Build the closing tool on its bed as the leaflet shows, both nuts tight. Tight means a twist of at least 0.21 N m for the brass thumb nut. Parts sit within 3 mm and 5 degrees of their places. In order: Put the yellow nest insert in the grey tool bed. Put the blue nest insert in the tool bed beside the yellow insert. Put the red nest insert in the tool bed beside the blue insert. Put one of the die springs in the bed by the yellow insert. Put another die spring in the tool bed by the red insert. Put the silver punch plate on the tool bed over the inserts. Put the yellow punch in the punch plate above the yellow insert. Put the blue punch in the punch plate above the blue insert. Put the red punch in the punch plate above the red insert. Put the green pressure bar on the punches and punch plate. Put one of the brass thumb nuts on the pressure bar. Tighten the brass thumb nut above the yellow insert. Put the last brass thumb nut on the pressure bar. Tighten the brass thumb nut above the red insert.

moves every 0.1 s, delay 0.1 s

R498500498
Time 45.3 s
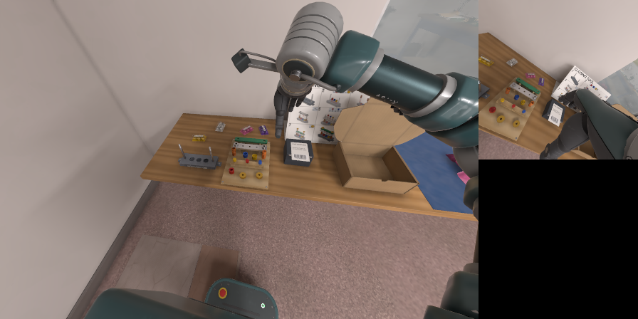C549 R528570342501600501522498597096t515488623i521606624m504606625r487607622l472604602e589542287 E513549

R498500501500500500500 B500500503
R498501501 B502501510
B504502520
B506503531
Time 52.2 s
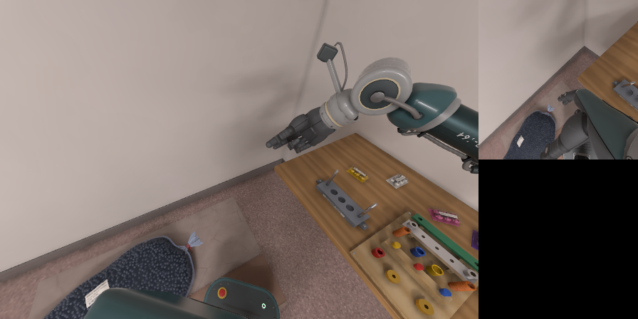C548 R523574324414549485527570566096t515488623i523606624m506606625r490540566l479539559e614555265 E513549

R510474496471529543500e521510435
R518471501469530544500e518510433
R528472506467531545500e514510429
R538474510466532546500e510507429
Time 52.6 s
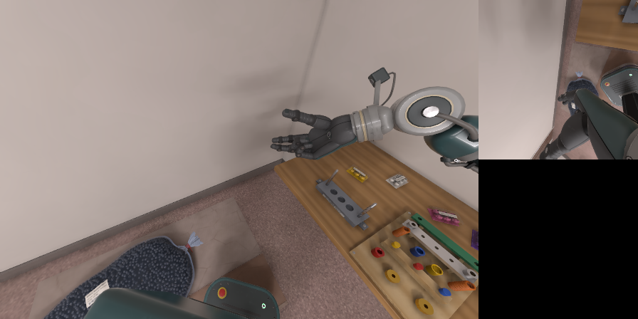C548 R529558323404482523486597520096t515488623i523606624m506606625r490540566l479539559e622559242 E513549

R548478512465533548500e505504428
R557485513465533549500
R564493511465533550500
R569502508466533550500
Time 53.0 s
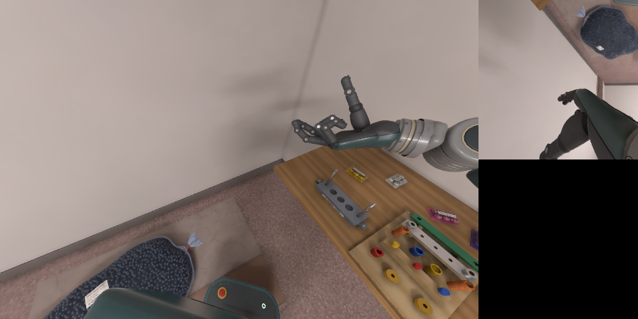C548 R553549330455456577427568496096t515488623i523606624m506606625r490540566l479539559e623561221 E513549

R572511502467533550500
R573520494469533550500
R570528485471533550500
R565534478474533550500
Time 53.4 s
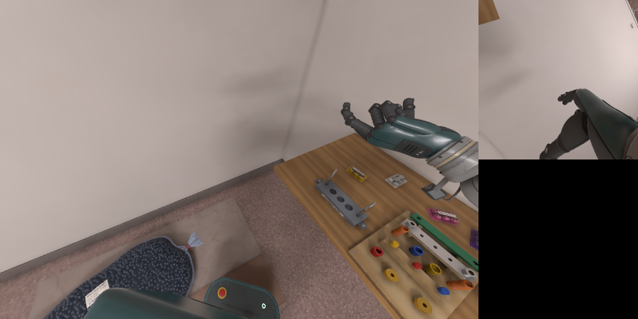C548 R586556329521491597403504522096t515488623i523606624m506606625r490540566l479539559e618557200 E513549

R559536471477533549500
R551539465480532547500
R541542460482532544500e468478449
R531542456483532541500e467477454
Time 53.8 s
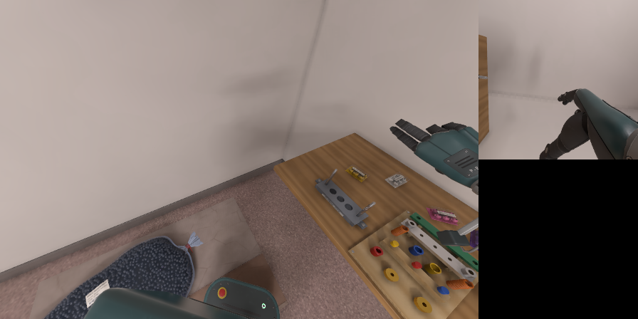C548 R612573314549548573438460568096t515488623i523606624m506606625r490540566l479539559e610555184 E513549

R523540455484531538500e467476459
R515537455487529535500
R508535456488528532500
R502531459489526528500
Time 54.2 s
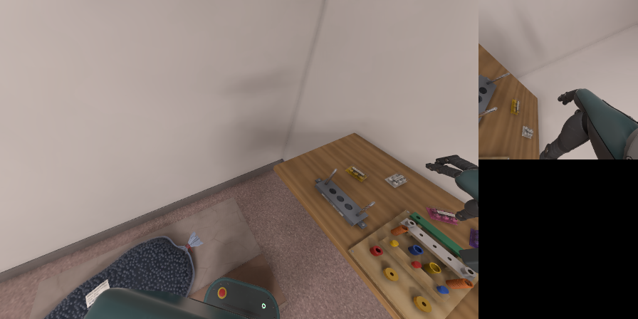C548 R621589292538584539498459591096t515488623i523606624m506606625r490540566l479539559e600550173 E513549

R498527464490523524500e470480474
R495523469491519521500e472483478
R493518475493516518500
R493514481494513513500
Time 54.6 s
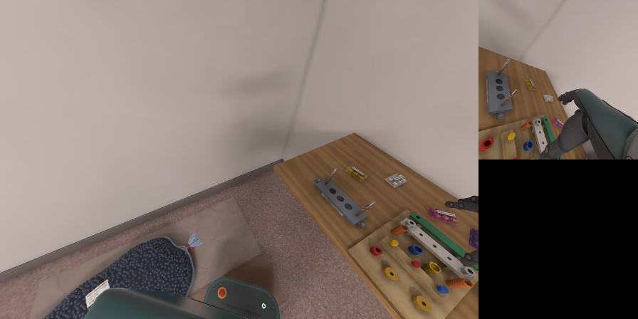C548 R621599275516597519539476589096t515488623i523606624m506606625r490540566l479539559e593545166 E513549

R493511487495509509500
R494508494497506506500
R495505500
hold
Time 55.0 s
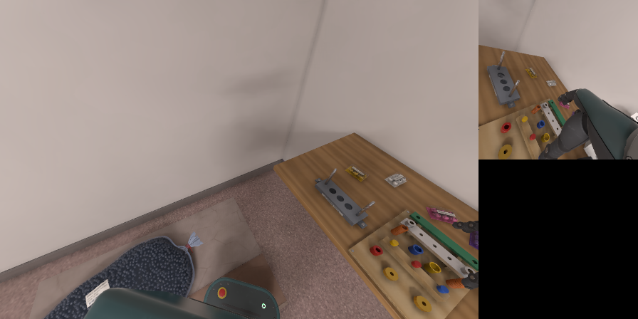C548 R620602269507599513553485583096t515488623i523606624m506606625r490540566l479539559e591543165 E513549

R497504504498499501500
hold
hold
E490500
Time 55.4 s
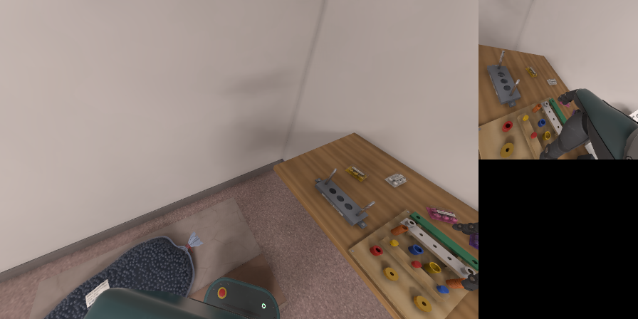C548 R620602268506599512553486584096t515488623i523606624m506606625r490540566l479539559e591543165 E513549

R496503504 E467500
E434501
E401502
E374502
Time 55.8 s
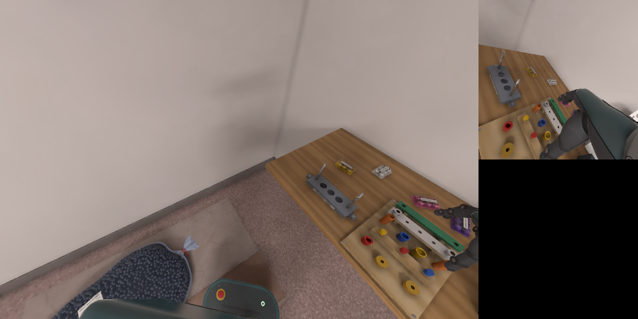C548 R612602286504599513539486591096t515488623i523606624m506606625r490540566l479539559e600543180 E504549

E356502
E350502
E357502
E376502
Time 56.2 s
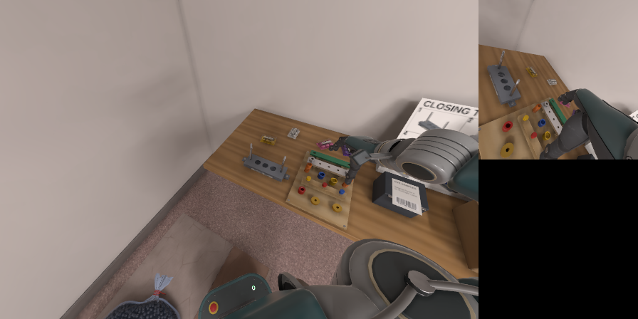C549 R561601338496599514481486597096t515488623i523606624m506606625r490540566l479539559e611542243 E470550

E406501
E442501
R494504499
hold
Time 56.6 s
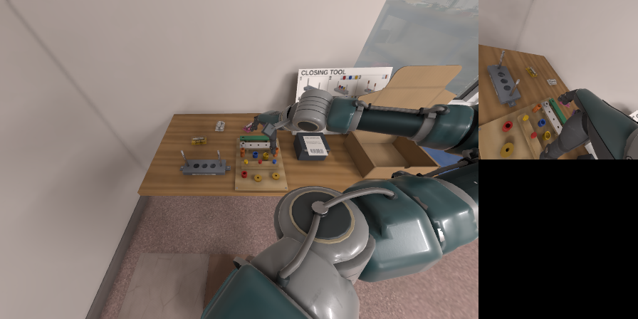C550 R516601352491599511445486583096t515488623i523606624m506606625r490540566l479539559e598542283 E448550

hold
hold
hold
hold
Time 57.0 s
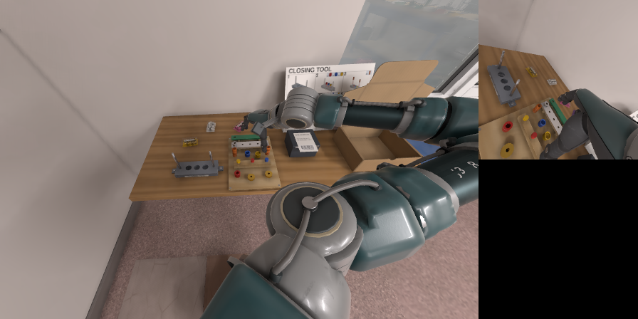C550 R513601352491599511444486581096t515488623i523606624m506606625r490540566l479539559e597542285 E446550

R498508505498498499500t500502501i500495501m500498500e502498491
R501516512497497498500t500507501i500489501m500492500
R504528519496495497500t500511501i500486501m500488500
R505537522495494496500t500513501i501488500m500488500
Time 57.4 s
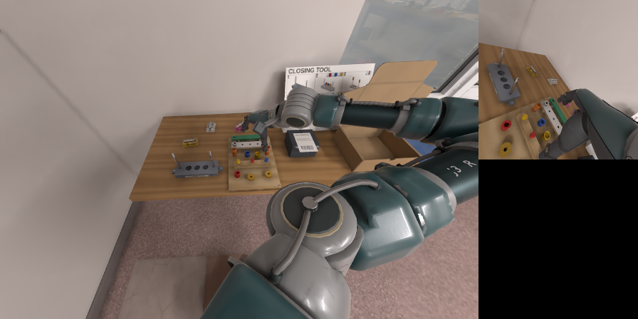C550 R514605356492599508441489580091t515493624i523597626m506601625r490540566l479539559e596543289 E446550

R506542523495494495500t500512500i501489500m500488500e493500517
R505543521495494495500t500512500i500489500m500488500e493505519
R503540515496494496500t500512500i500488500m500488500e493506517
R501533510497495497500t500512500i500488500m500488500e494504513
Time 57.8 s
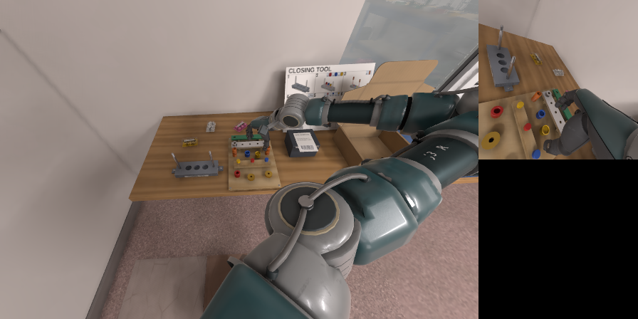C550 R519621366497600501434498575060t515508624i524582626m506585625r490540566l479539559e592544299 E446550

R498524503498497497500t500511500i500495500m500488500e497504507
R496516499t500509500i500494500m501495500
R495509497499499499500t500502500m501495500
Rt500503500m500497500
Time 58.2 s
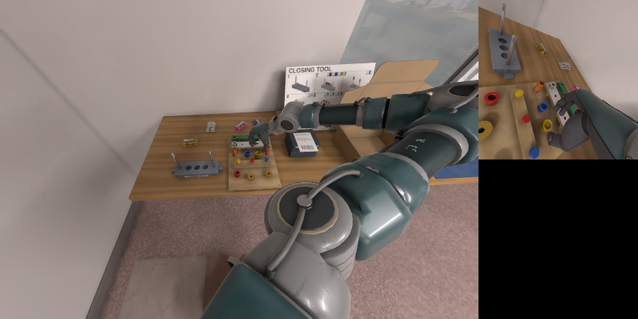C550 R520629368500600499431501573038t515520625i524573626m506573625r490540566l479539559e590545302 E446550

Rt500503499i500497499m500497499
Rt501512497i499494498m500494498r500500498l500500498
Rt500502500i500499500m500499500r500501500l500499500
Rt500498501i500503501m500501501l500500501
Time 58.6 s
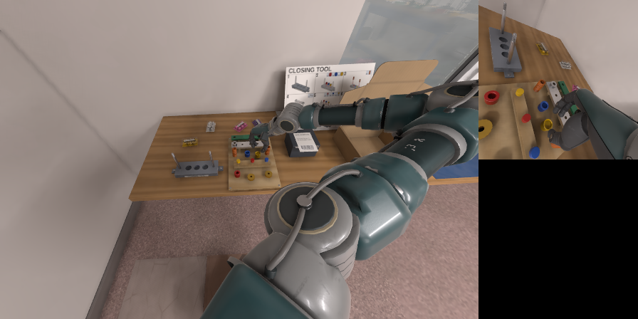C550 R520629368500600499431501572024t516528623i523566624m507568624r490540565l479539558e590545303 E446550

Rr500500501
hold
hold
R494510496
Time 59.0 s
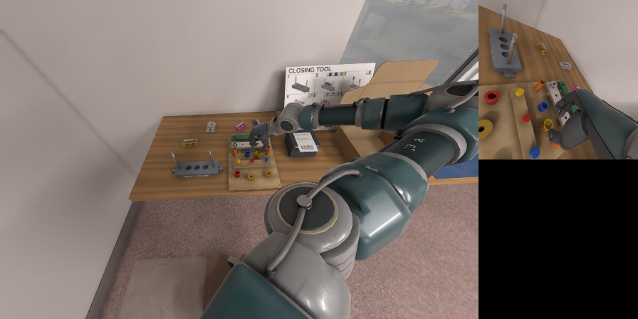C550 R520629368500600499431501572031t515524624i524570626m506570625r490540566l479539560e590545303 E446550

R494518495
R495522495
R495520495
R495516495
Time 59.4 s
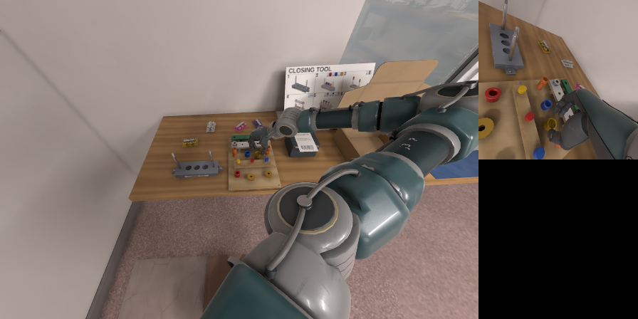C550 R520635368500600499431501572032t515524624i524570626m506570625r490540566l479539560e589547305 E446550

R494513495
hold
R494505495
hold
